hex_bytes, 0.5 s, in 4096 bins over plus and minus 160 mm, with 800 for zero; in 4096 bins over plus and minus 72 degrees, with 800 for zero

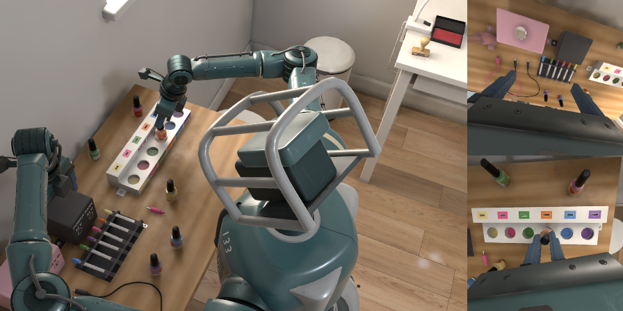R -154 1132 1019, -30 95 4, 18 1 98, 17. L -331 990 634, 0 100 0, 35 0 94, 110. Base. Camera 1234, 4 78 62, 100 -5 0

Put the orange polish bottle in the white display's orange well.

7B97FC8EF800800800FFD800800800800800800000800800800
